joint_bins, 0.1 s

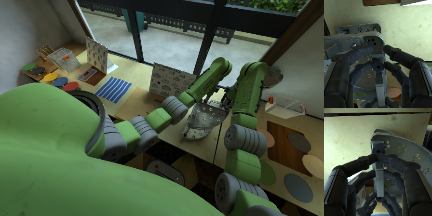R joints -5 22 62 26 125 142 -51, 615 -152 337, 0 0 -100, -100 -2 0, 0, tips 18 -7 142, 18 4 141, -18 16 146, -18 -10 146. L joints -23 35 38 35 126 139 -35, 610 -23 320, 1 0 -100, 100 -8 1, 15, tips 18 15 146, 18 -15 147, -18 -17 147, -18 19 148. Torso joints 833. Base. Camera 98 30 905, 47 24 -85, 45 -89 0

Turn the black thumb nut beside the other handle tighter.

128 128 128 128 128 128 128 0 128 125 130 128 132 132 128 131 131 128 125 131 128 129 128 126 129 127 123 30 128 128 128 128 128 128 128 128 128 128 128 128 128 128 128 128
